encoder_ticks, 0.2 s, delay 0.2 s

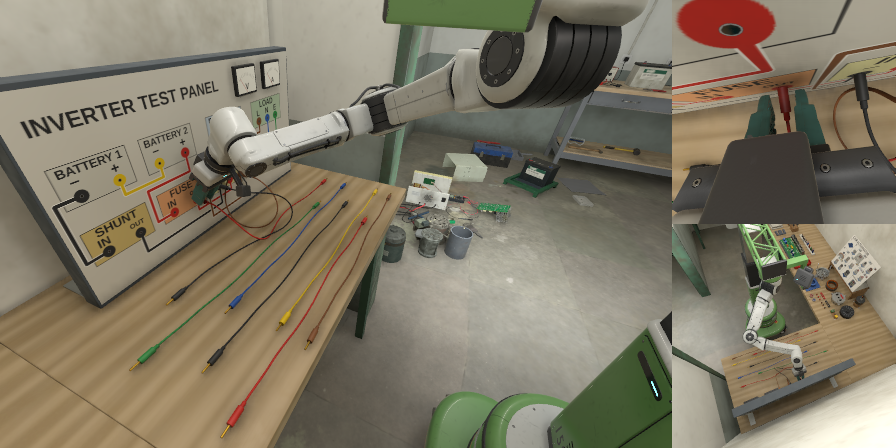R joints 51 67 -105 106 32 -67 68, 943 -1 127, 57 0 -82, 0 -100 0, 24. Torso joints 535. Base. Camera 388 475 518, 31 -76 -57, -91 -41 5
2627,2812,857,3251,2409,1285,2820,24,535,0,0,2048

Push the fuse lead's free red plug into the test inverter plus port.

2692,2824,867,3399,2393,1127,2944,24,535,0,0,2048
